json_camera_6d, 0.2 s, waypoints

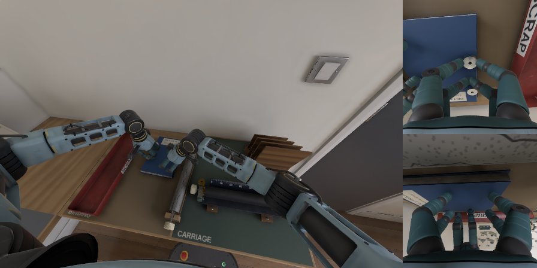R -151 119 626, -57 43 70, -26 71 -65, 61, tips 19 -38 131, 19 39 131, -19 38 131, -19 -38 131. L -243 94 661, 2 62 79, -96 -21 18, 17, tips 19 17 130, 19 -17 130, -19 -5 126, -19 5 126. Base. Camera 587, 0 -68 -73
{"right": {"position": [-0.151, 0.119, 0.626], "rotation": [0.779, 0.553, 0.296, -0.259, 0.713, -0.651], "gripper": 0.061, "thumb": [0.019, -0.038, 0.131], "index": [0.019, 0.039, 0.131], "middle": [-0.019, 0.038, 0.131], "ring": [-0.019, -0.038, 0.131]}, "left": {"position": [-0.243, 0.094, 0.661], "rotation": [-0.274, 0.760, -0.589, -0.962, -0.206, 0.180], "gripper": 0.017, "thumb": [0.019, 0.017, 0.130], "index": [0.019, -0.017, 0.130], "middle": [-0.019, -0.005, 0.126], "ring": [-0.019, 0.005, 0.126]}, "base": [0.000, 0.000, 0.000]}

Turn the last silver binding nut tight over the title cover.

{"right": {"position": [-0.150, 0.126, 0.635], "rotation": [0.779, 0.556, 0.290, -0.262, 0.709, -0.655], "gripper": 0.066, "thumb": [0.020, -0.041, 0.132], "index": [0.019, 0.041, 0.132], "middle": [-0.019, 0.038, 0.131], "ring": [-0.019, -0.038, 0.131]}, "left": {"position": [-0.242, 0.094, 0.661], "rotation": [-0.380, 0.732, -0.565, -0.925, -0.284, 0.254], "gripper": 0.003, "thumb": [0.018, -0.006, 0.118], "index": [0.019, 0.018, 0.109], "middle": [-0.019, 0.015, 0.112], "ring": [-0.019, -0.016, 0.113]}, "base": [0.000, 0.000, 0.000]}
